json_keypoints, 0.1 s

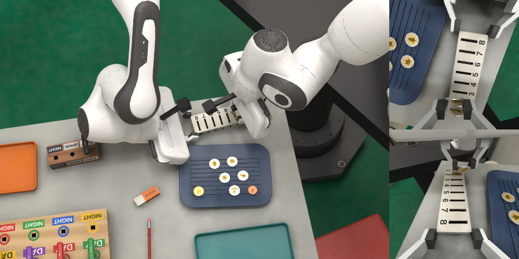R 539 24 22, -76 38 -53, 44 90 0, 49. L 439 92 60, 23 -7 -97, -30 -95 -1, 24. Camera 938 588 1465, -25 -34 -90, -75 66 -4
{"right": {"points": [630.0, -21.3, 85.7, 523.4, -7.2, 22.2, 554.0, 55.0, 22.5]}, "left": {"points": [410.8, 100.4, 176.6, 432.0, 70.9, 60.1, 445.5, 113.2, 60.3]}}

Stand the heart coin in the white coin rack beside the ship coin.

{"right": {"points": [629.6, -21.3, 85.0, 524.9, -3.6, 21.2, 552.0, 51.4, 21.5]}, "left": {"points": [397.2, 101.1, 165.8, 426.0, 67.4, 52.7, 441.3, 102.8, 52.5]}}
